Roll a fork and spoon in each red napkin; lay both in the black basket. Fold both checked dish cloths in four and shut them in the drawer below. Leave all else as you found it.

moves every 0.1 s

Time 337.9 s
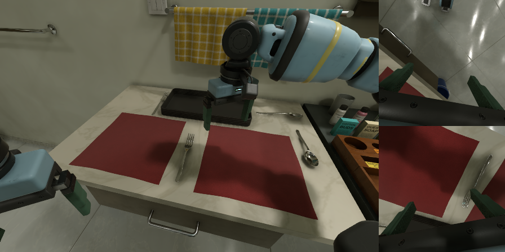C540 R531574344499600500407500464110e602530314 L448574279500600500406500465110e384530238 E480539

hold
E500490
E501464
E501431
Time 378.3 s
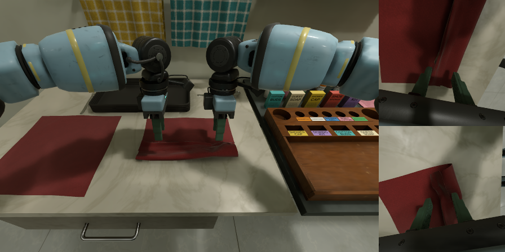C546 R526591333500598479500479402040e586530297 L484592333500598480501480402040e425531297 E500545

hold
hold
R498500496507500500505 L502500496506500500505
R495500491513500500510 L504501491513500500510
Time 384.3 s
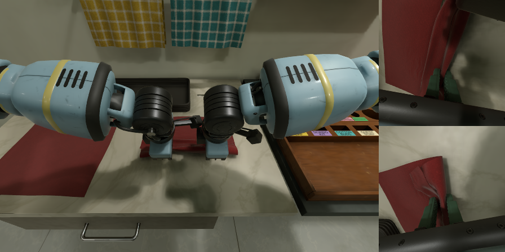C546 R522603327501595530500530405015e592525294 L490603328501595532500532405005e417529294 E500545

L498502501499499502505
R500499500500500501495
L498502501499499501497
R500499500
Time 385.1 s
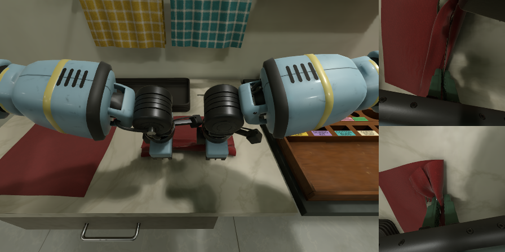C546 R522603327501596529500529404011e592525294 L490603328501595531500531405005e417529294 E500545

L498502500
R500500500500500500500 L500500500500500500500
hold
hold
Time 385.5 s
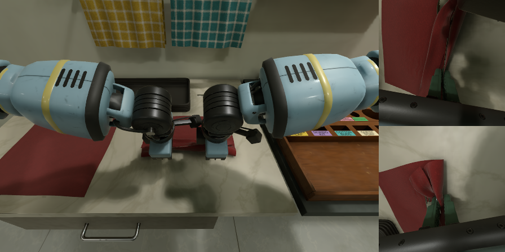C546 R522603327501596529500529404011e592525294 L490603328502595532500532405005e417529294 E500545

hold
hold
hold
hold
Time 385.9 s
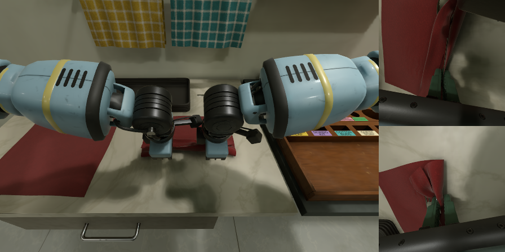C546 R522603327501596529500529404011e592525294 L490603328501595532500532405005e417529294 E500545

hold
hold
hold
hold
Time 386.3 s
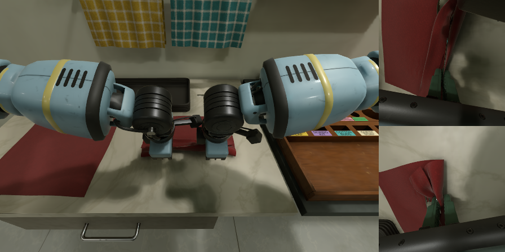C546 R522603327501596529500529404011e592525294 L490603328501595532500532405005e417529294 E500545

hold
hold
hold
hold
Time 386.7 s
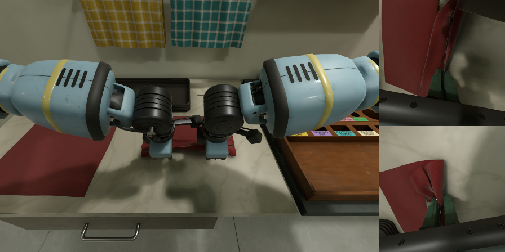C546 R522603327501596529500529404011e592525294 L490603328501595532500532405005e417529294 E500545

hold
hold
hold
hold
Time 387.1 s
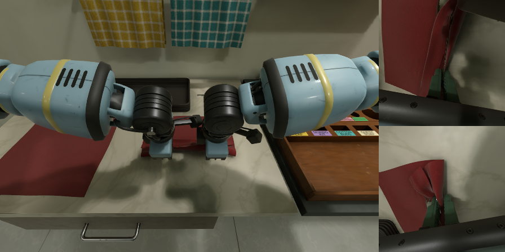C546 R522603327501596529500529404011e592525294 L490603328501595532500532405005e417529294 E500545

hold
hold
hold
hold
